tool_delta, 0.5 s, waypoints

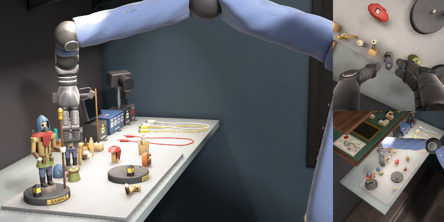R -318 433 1694, 0 100 0, 22 0 -98, 36, tips 0 -30 177, 15 29 179, -15 29 178. Base. Camera 548, 0 20 98, 100 2 0

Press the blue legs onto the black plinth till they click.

R501499525500500500501t500500500i500500500m500500500 B500500500
